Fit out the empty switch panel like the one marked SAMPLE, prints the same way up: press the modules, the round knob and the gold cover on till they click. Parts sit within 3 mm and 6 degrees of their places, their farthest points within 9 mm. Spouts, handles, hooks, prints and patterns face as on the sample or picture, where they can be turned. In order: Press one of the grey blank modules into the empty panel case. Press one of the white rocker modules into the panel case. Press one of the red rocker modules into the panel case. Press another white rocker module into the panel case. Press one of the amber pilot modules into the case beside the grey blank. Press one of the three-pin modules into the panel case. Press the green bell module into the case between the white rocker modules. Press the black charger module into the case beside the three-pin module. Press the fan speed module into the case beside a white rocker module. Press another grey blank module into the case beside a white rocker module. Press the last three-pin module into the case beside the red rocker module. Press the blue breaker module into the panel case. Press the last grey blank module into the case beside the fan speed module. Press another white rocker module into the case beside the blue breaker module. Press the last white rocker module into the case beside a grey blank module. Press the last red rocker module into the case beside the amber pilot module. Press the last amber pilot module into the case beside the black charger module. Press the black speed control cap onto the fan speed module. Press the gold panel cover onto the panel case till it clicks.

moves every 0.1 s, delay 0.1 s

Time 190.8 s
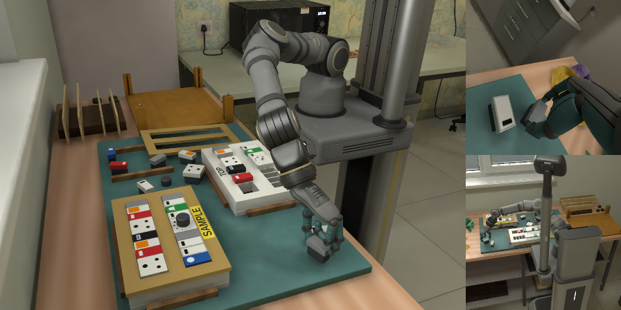C528 R542613389500600500563500422024t513514604i513564605m505537556e522547484

R496458512500491500500m500500498
R493462525500486500500
R489471539500483499500
R485482551500481499500m500501498e477493536
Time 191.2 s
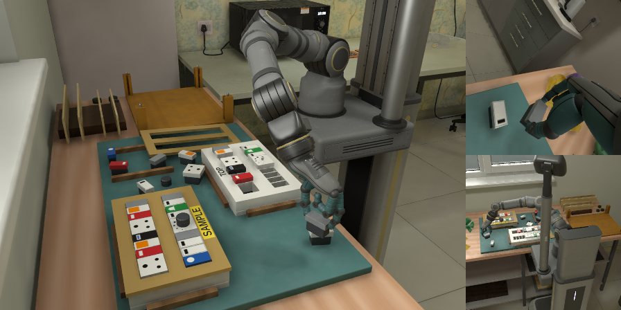C528 R540601395500600500571500430024t513514604i513564605m505537554e520542489

R482491558500479500500
R482496562500478500500
R482499564500478500500
R482500565501478499500
